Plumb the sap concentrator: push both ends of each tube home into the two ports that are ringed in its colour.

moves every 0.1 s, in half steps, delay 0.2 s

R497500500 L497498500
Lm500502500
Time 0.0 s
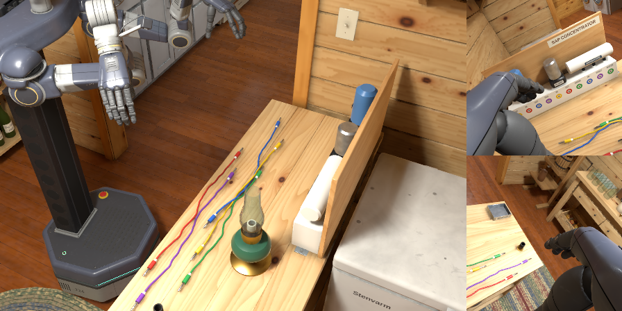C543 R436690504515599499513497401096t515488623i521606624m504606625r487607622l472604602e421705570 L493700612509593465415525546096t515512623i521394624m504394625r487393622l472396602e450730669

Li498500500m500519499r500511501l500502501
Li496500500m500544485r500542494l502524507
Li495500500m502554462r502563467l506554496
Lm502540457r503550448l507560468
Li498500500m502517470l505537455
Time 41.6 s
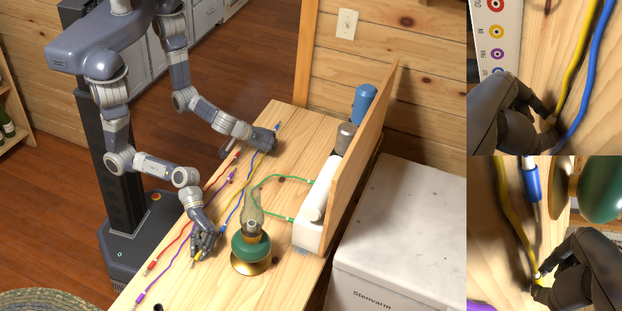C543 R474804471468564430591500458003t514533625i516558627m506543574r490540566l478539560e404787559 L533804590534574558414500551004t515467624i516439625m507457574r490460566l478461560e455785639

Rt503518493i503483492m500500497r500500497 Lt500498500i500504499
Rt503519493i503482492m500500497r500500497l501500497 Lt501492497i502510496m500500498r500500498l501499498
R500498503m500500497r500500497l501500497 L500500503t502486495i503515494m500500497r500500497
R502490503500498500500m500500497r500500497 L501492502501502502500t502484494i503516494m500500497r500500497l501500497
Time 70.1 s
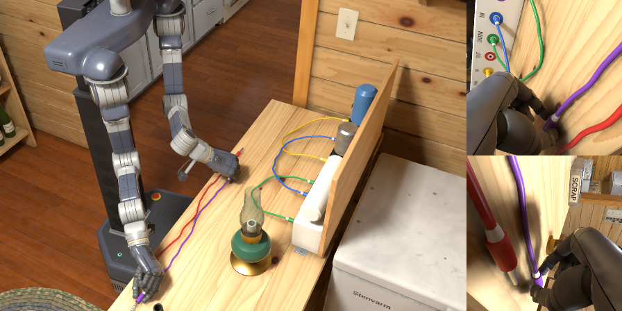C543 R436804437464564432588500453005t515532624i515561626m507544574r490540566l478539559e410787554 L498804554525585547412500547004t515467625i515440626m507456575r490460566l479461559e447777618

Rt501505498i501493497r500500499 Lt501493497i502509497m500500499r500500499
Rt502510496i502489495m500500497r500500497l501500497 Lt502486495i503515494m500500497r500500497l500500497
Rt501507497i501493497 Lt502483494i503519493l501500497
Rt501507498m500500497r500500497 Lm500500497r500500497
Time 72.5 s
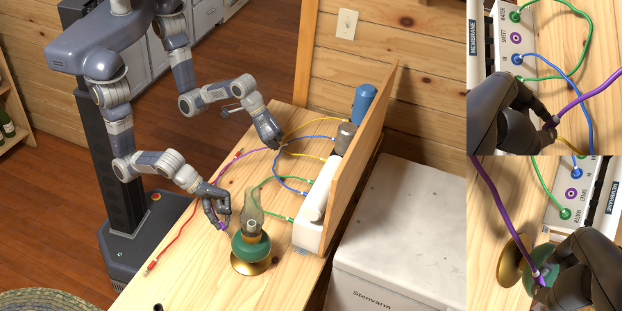C543 R495783484526565429589513544002t515534624i516559625m507545563r490543556l478541551e413787550 L539782570549585519483488598001t515465624i516443625m507455563r490457556l478459551e463779626

R581502564502468503500 L568502528505534503500
R581504561502468503500 L568504525504534502500
R583506560501466504500t500508498i501491497 L569508522502536503500
R585510556501466504500t501510497i502489496 L570512518502536503500
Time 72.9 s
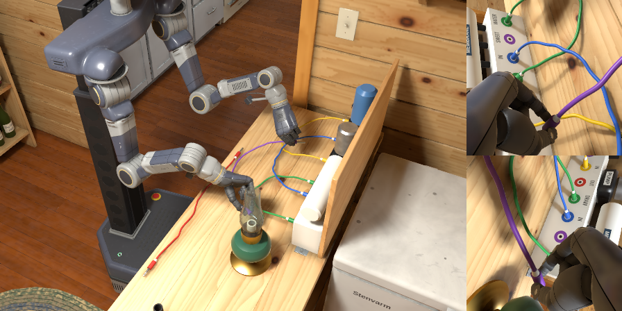C543 R514783499541567438575515565002t515534624i516559625m507545563r490543556l478541551e419785542 L554783576550586508510485598001t515465624i516443625m507455563r490457556l478459551e474773624

R584514548500468503500t501511497i502488496 L572516514504534502500
R578520535501470502500t501513496i502487495 L566522509503530500500
R566524522501476502500t501515495i502485494 L554524504501524502500
R544520511501484502500i503484494 L534522498501516502500
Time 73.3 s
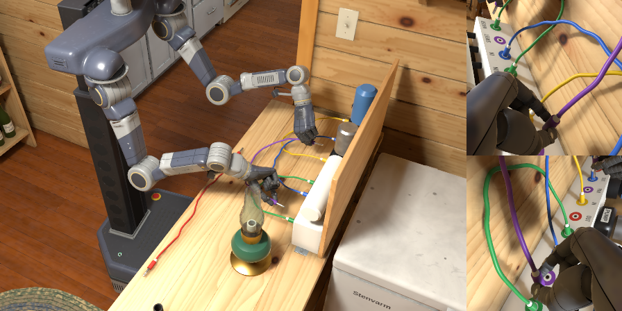C543 R533786510552569450555517581002t515535624i516558625m507545563r490543556l478541551e429781535 L571786579549587497536483592001t515465624i516443625m507455563r490457556l478459551e489763625

R523514500500490500500 L518514496500508500500
R508506497t501513496i502487496 L504506499t503485495i503514495
R500502500t500507498i501492498r500500499 Lt502490497i501509497m500500499
Rt500506498i501494498 Lt502492498i501507498
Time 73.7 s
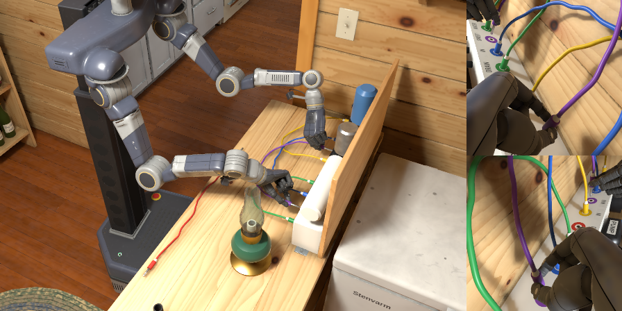C543 R543791512557570456546518587002t515535624i516558625m507545563r490543556l478541551e436777531 L578791578547588492546483587002t515465624i516442625m507455563r490457556l478459551e498755626

Lm500501500r499500500
Rr500500501 Lt500492498
Ri501493498 Lr500501501
R497498500501500502500 L497498500500502500500
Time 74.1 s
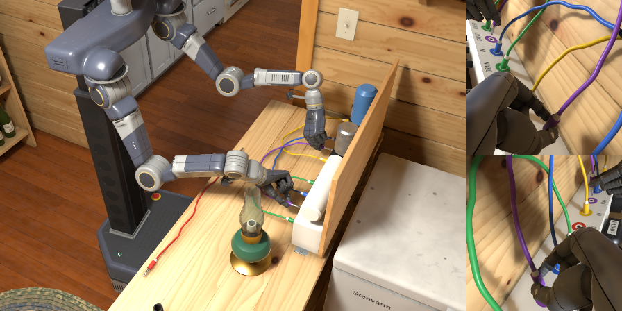C543 R543791512557569456546518587002t515534624i516559625m507545563r490543556l478541551e436777531 L578791578548588492546483587002t516465625i516442626m507455563r490457556l478459551e498755626

R503496498503496508500 L503496498501506502500
R509494495507494512500 L509494495501510502500
R513496494506496511500 L512496493501508502500
R513498494 L512498493
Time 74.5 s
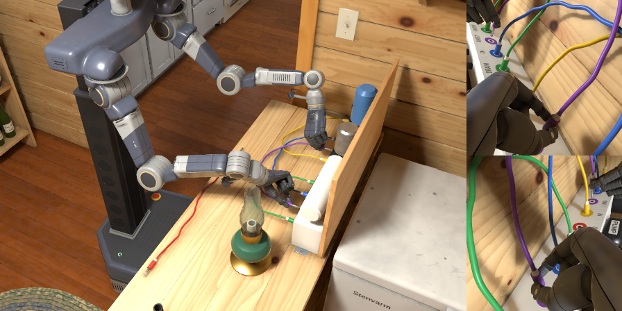C543 R543791512555572458544518588002t515535624i516559626m507545563r490543557l478542551e438776530 L579791577547588491549483586002t516465625i516441626m507455563r490458557l478459551e499753626

R513496494 L511498494
R511496494499500498500 L511498494498502497500
R511498494498500494500 L509498495492504486500
R512500493494498489500 L508500497486504476500
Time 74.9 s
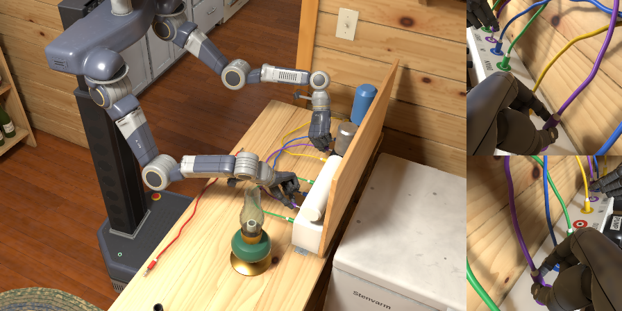C543 R547791510553575460542517589002t515535624i516559626m507545563r490543557l478542551e443772527 L582791575546588490551483584002t516465625i516441626m507455563r490458557l478459551e503747626

R511500494493498488500 L508502497482506471500
R508500494494498487500 L508502497482506471500
R506500495494498487500 L504504499482506471500
R505500496496498488500 L503502500483506472500t499491497i502509497
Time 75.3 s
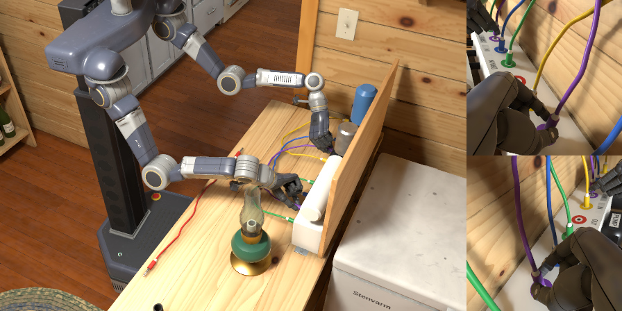C543 R550791509559569458542518589002t515535624i516559626m507545563r490543557l478542551e442772527 L585791574560577479551483584002t516465625i516441626m507455563r490458557l478459551e499754627

R503500498497498492500 L502502499489504483500t499492497i501508497
L500500500t499490497i501510497r500499499
Lt499492497i501508497
hold
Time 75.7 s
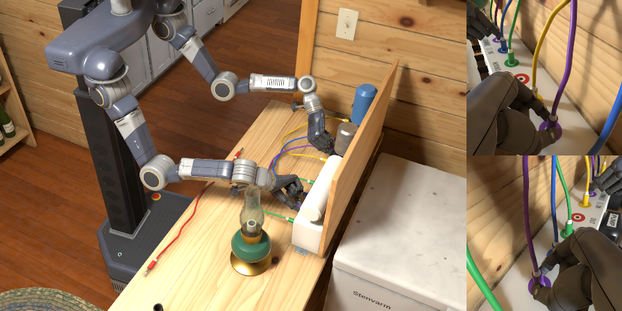C543 R551791508564564457542517589002t515535624i516559626m507545563r490543557l478542551e441774528 L586791573571564470551483584002t516466624i516442626m507455563r490458557l478459551e493762628

R498498501499500498500t500504499i500494498m500500501 L498500501499500498500t500494498i501506498
R498498501495500491500t500501500i500498500m500500501 L498500501495500491500t500498500i500502500
R497500502493500485500t500499500i500501500m500500499 L497502502492500486500t500501500i499499500
R496502501491498482500t500498500i500502500m500500499 L495502504489500483500t500502500i499498500
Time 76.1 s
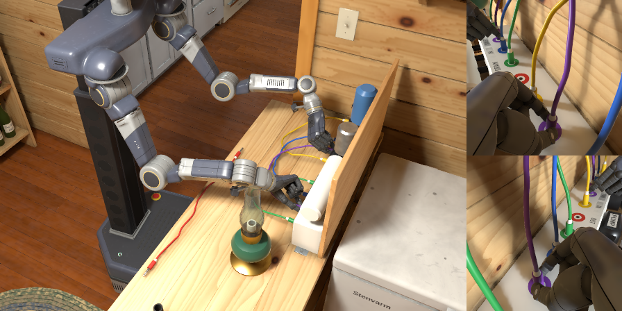C543 R551791508565563457542517589003t515534624i516559625m507545563r490543557l478542551e441774528 L586791573572563470551483584002t516466624i516442625m507455563r490457556l478459551e493762628

R494502502490498480500t500497500i500503500 L495504504490500480500t501503500i500497500
R489502506491498482500t500497500i500503500 L489506506490502480500t501504500i500496500
R482504509491498482500t500499500 L482504509489502483500t500503500i500496500m500499503r500502504l500500503
R476504511491498482500t500499500i499502500m500500502r500498503l500499503 L476502514489500483500m500501504r500501503l500501503e460530504
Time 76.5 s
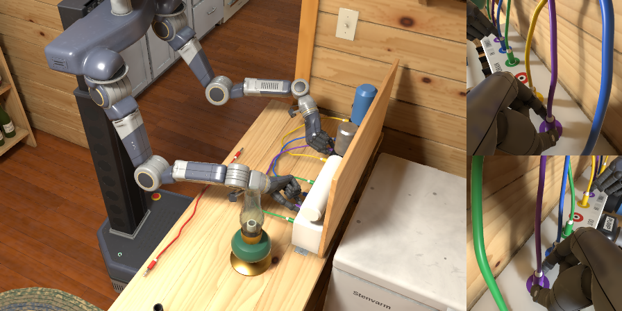C543 R551791508573550454544517588007t515532624i516562626m507545563r490543557l478542551e435778532 L586791574579550465549482586006t516469624i516439626m507455563r490457556l478459551e487767629

R474502515491500482500t500504501i500495500m499499512r500497509l501498509 L473502514490500480500t499495500i500506500m499501511r500502509l501502508
R479502512490500480500i500494500l501498508 L479502512490500480500i500506500l501502506
R488502507491498482500t500505500i501493500 L488502507491500482500t499495500i500507500
R497502502494498489500t500506500i501493500m500500502 Lt500495500i501507500
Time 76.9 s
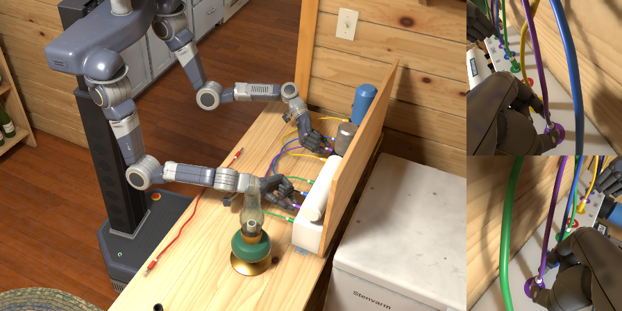C543 R546792510580536451546517587005t515532625i515561626m507544570r490540563l479539557e427783538 L581792576585535461547483587006t515468624i515439626m506457571r490459563l479460557e478774631

Rt500506500i501493500 L500500500t500495500i501507500
R502500499t500505499i500495499 L502500499t500495500i501506499
R502498499i501494498 L503500500t500498499i501506498
R503498498t501511496i502488496m500500499r500500499l500500499 Lt501484494i503518493m500500498r500500499l500500499
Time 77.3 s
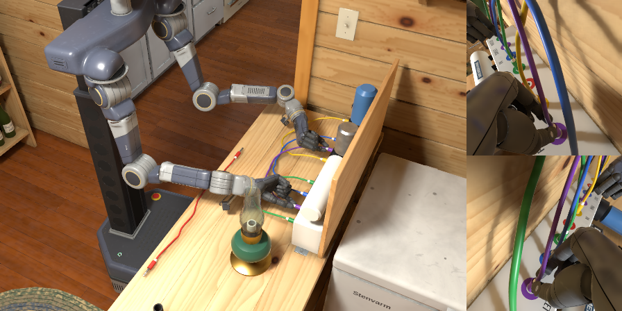C543 R546792511582528451546518587000t515537625i516556627m506544574r490540566l479539560e423784540 L581792576587529460546483587000t515464625i516445626m506456574r490459566l479461559e475777633

R506500495m500500498r500501498l500500498 L504500499t501489497i502513496m500500497r500500498l500500498
R511500491m500500497 L512500496499500498500t501490497i502510497r500500497
R517498486l500500498 L519500492m500500498
R525500480i502490497r500500499 L528500491t501489497i502511496l500499499
